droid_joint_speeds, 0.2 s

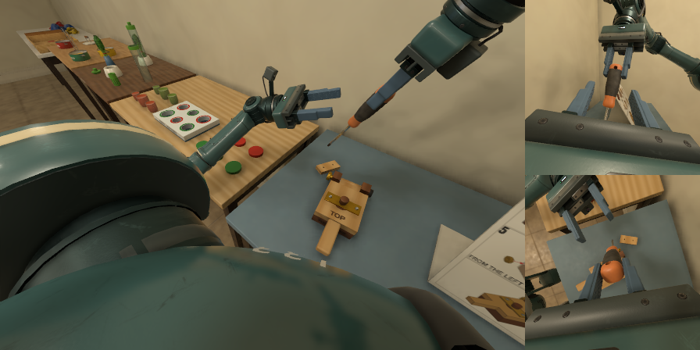R joints 123 6 -99 74 -55 70 -18, 475 105 323, 14 39 -91, 99 -12 10, 32. L joints 21 39 -5 100 144 -62 96, 466 191 287, 17 -92 34, -94 -26 -22, 57. Torso joints 400. Base. Head 42 48. Camera 88 53 466, 50 45 -74, 67 -74 0

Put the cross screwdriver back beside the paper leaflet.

[-0.21, -0.06, 0.28, -0.29, 0.04, 0.09, -1.18, 1.00, -0.01, 0.00, 0.00, 0.01, 0.00, 0.00, 0.00, 0.48, 0.002, 0.000, 0.000, 0.00, 0.00, 0.00]
